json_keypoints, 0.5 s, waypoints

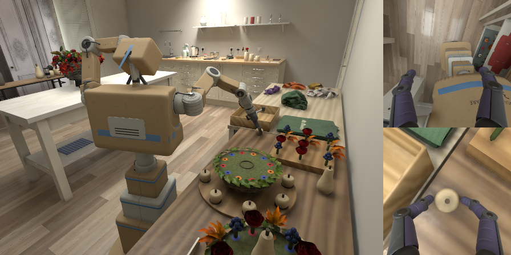R 426 -607 35, 12 -42 -90, -96 -29 0, 55, tips 0 -36 146, 0 36 146. L 252 130 315, 0 0 -100, 0 -100 0, 126, tips 0 75 146, 0 -74 147. Base. Camera -900 -555 648, 87 27 -42, 27 -96 -4
{"right": {"points": [411.7, -556.9, 142.9, 462.3, -596.1, 34.7, 390.7, -617.9, 35.0], "thumb": [0.0, -35.7, 145.6], "index": [0.0, 35.7, 146.3]}, "left": {"points": [251.9, 130.0, 434.6, 251.7, 57.0, 314.5, 251.6, 203.1, 314.6], "thumb": [0.0, 74.6, 146.0], "index": [0.0, -74.0, 146.6]}, "base": [0.0, 0.0, 0.000]}

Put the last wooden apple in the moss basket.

{"right": {"points": [411.2, -556.9, 148.4, 451.1, -599.9, 40.7, 402.6, -614.5, 40.5], "thumb": [0.0, -28.7, 145.6], "index": [0.0, 26.6, 145.4]}, "left": {"points": [251.6, 130.2, 434.5, 251.5, 57.1, 314.5, 251.4, 203.2, 314.4]}, "base": [0.4, -0.2, 0.000]}
